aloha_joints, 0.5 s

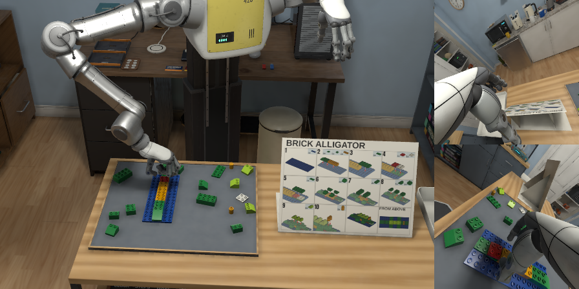R joints 23 90 -73 127 69 -14 -21, 378 -366 59, 0 0 -100, 44 90 0, 25, tips 15 22 122, 17 79 123, 7 47 80, -11 44 72. L joints 99 59 -61 125 79 -95 87, 578 96 552, 0 0 -100, -100 0 0, 104, tips 9 10 133, 25 -112 135, 6 -113 135, -11 -113 131. Torso joints 832. Base. Camera 1781 -711 1222, -76 29 -58, 36 93 1
[1.719, 1.028, -1.069, 2.189, 1.385, -1.664, 1.521, 1.00, 0.009, 0.010, 0.133, 0.025, -0.112, 0.135, 0.006, -0.113, 0.135, -0.011, -0.113, 0.131, 0.394, 1.562, -1.280, 2.222, 1.205, -0.251, -0.371, 0.24, 0.015, 0.022, 0.122, 0.017, 0.079, 0.123, 0.007, 0.047, 0.080, -0.011, 0.044, 0.072, 0.832, 0.000, 0.000, 0.000]

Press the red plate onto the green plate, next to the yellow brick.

[1.722, 1.028, -1.068, 2.188, 1.388, -1.666, 1.520, 1.00, 0.009, 0.010, 0.133, 0.025, -0.112, 0.135, 0.006, -0.113, 0.135, -0.011, -0.113, 0.131, 0.545, 1.561, -1.413, 2.226, 1.458, -0.285, -0.684, 0.24, 0.016, 0.023, 0.122, 0.017, 0.079, 0.123, 0.007, 0.047, 0.080, -0.011, 0.043, 0.071, 0.830, 0.000, 0.000, 0.000]
